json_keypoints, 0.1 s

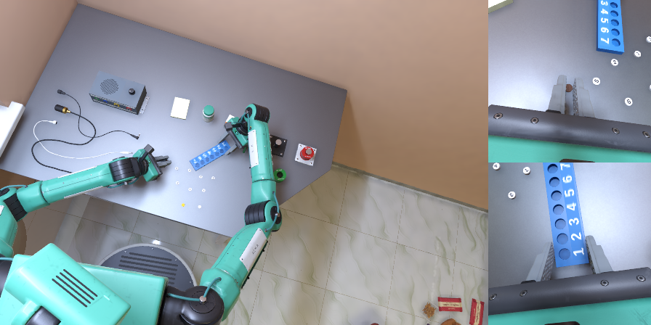R 656 -250 19, -38 42 -82, 73 68 1, 45. L 557 -45 19, 48 -56 -67, -76 -65 0, 11. Camera 166 -209 1413, 30 -9 -95, 15 -98 14
{"right": {"points": [702.6, -301.3, 117.0, 632.4, -272.4, 18.5, 680.4, -228.2, 18.9]}, "left": {"points": [499.2, 22.2, 99.9, 544.9, -55.3, 19.0, 568.5, -35.2, 18.9]}}

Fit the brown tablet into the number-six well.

{"right": {"points": [702.6, -301.5, 126.6, 636.2, -269.2, 28.1, 676.9, -231.6, 28.6]}, "left": {"points": [498.9, 21.7, 112.6, 545.7, -54.9, 31.8, 567.0, -36.7, 31.8]}}
